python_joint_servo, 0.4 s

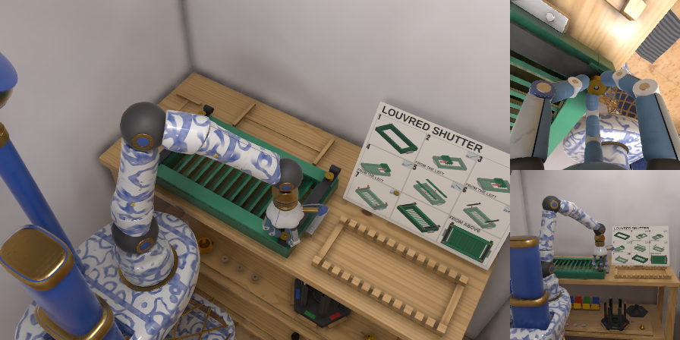R joints 22 10 -32 119 6 53 122, 289 -286 70, 0 -1 -100, -100 -1 0, 18, tips 0 -16 146, 18 6 146, -15 4 145. Torso joints 459. Base. Camera -328 -629 1220, 51 36 -78, 54 -84 -3
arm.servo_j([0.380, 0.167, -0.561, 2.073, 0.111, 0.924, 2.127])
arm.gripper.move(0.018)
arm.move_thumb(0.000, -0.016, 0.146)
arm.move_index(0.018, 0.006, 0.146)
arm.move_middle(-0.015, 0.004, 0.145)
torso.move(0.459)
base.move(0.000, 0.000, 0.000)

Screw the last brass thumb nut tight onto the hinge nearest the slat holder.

arm.servo_j([0.381, 0.166, -0.564, 2.072, 0.109, 0.925, 2.131])
arm.gripper.move(0.021)
arm.move_thumb(0.000, -0.018, 0.146)
arm.move_index(0.020, 0.007, 0.146)
arm.move_middle(-0.016, 0.004, 0.145)
